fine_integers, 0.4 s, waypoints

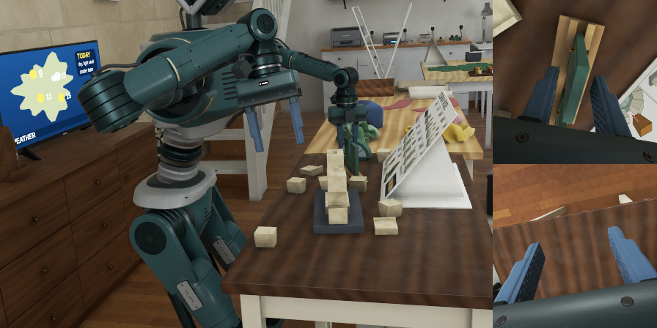R 304 -364 289, 19 -19 -96, -98 -1 -19, 66. L 352 418 94, 0 0 -100, 95 31 0, 34. Base. Camera 522 -1350 522, -27 93 -26, 96 26 -7
30364,-36401,28921,21929,-22082,4185,6560,35174,41783,9441,18483,25397,-20,3397,0,0,0

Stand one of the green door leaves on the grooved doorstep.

30334,-36425,28895,21927,-22084,4186,6560,35178,41748,9383,18483,25384,-15,183,-1,1,0
